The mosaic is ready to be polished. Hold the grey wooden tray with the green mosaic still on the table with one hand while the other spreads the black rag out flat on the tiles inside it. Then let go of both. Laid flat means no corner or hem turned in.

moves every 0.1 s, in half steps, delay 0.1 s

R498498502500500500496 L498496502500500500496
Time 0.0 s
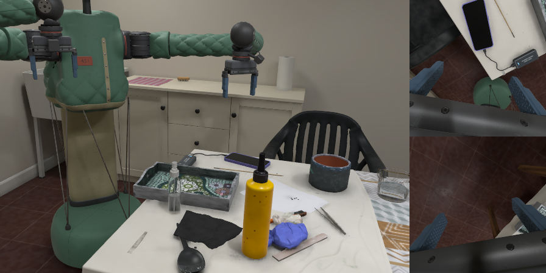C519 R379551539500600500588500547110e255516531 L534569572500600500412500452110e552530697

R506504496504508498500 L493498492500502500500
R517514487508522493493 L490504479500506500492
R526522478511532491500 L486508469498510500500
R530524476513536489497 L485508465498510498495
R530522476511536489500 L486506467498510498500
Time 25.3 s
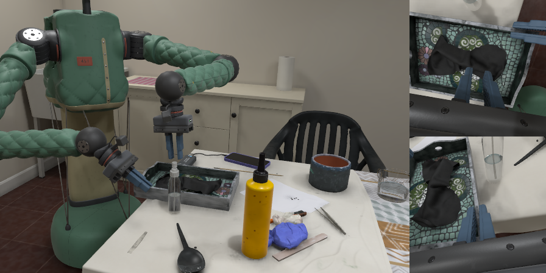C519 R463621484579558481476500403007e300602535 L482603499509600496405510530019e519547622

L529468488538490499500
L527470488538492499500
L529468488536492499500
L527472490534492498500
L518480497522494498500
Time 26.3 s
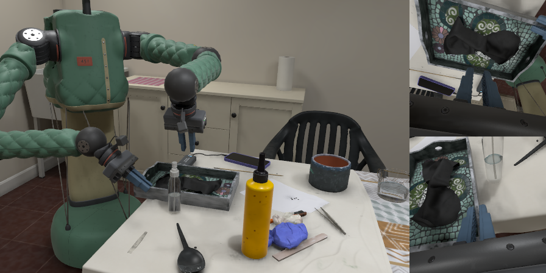C519 R463621484579558481476500403007e300602535 L490595495508594533403500523016e501540605

R500496502 L509566539472502506540e567550565
L514584553463502509540e584564584
R502496504 L512584553463500509540e577566591
L507580546469500508523e555566574
R500498502 L504568532476502508500e534554554
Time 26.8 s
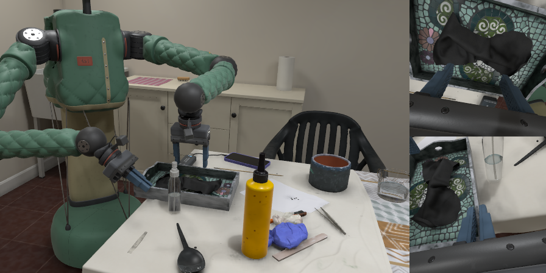C519 R463621484579558481476500403007e300602535 L493614506502600506403501524080e522553626

R498498502 L501556516486500505500
L501548508
L498536502
L500530502500500500505
L500516504
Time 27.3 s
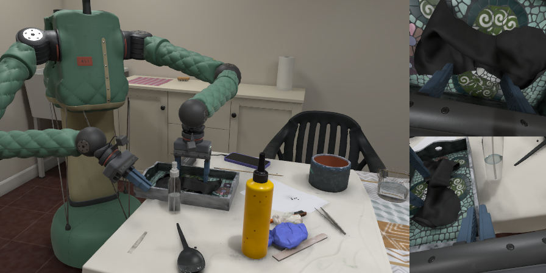C519 R463621484579558481476500403007e300602535 L493627508500600500403500524085e524560631

L501504508500502500508
R500498504 L501502512
L501502512500500500508
L501502514
L501502514500500498505
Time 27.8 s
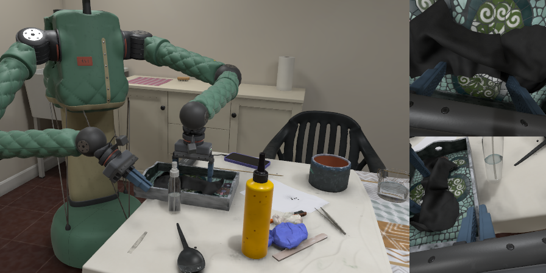C519 R463621484579558481476500403007e300602535 L494627510500600500403500524101e525560633

L501502512
L503502510
hold
L500498506
L500476504
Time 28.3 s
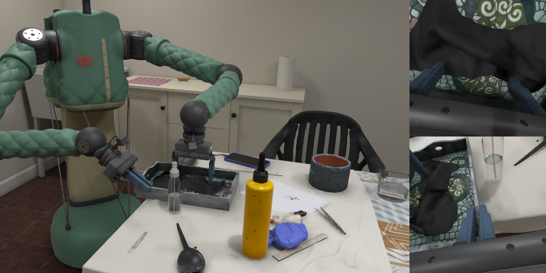C519 R463621484579558481476500403007e300602535 L494627511500600500403500524106e526560634

L500448500502500498493
R500496504 L497424486508500497500e477462458
L492414473518500497482
L489410457528500494500
R498498502 L486412445533498492489
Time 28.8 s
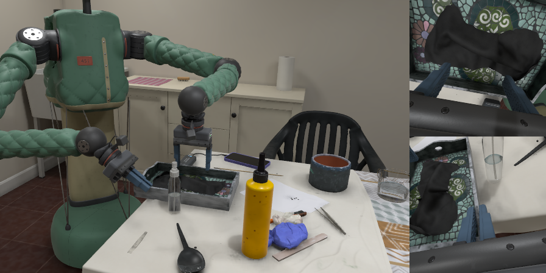C519 R463621484579558481476500403007e300602535 L493610506502599511403500524088e521550624

L484408439537498489500
L486414443535498489500
L490442467522500494500
R502496504 L495474490510500497500
hold
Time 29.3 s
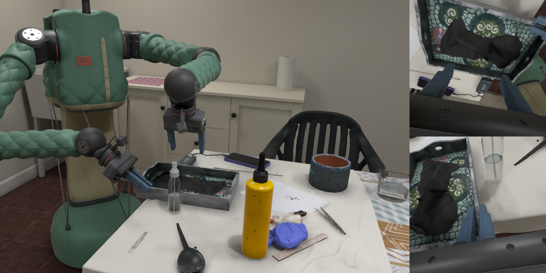C519 R463622484580557481476501403007e300602535 L490594495508594534403500523077e501540604

R502496504 L500496502
hold
R500496504500498500500 L500504502496500500504
L502534502484500503500e509524509
R500496504 L502568500470500506509e532542532
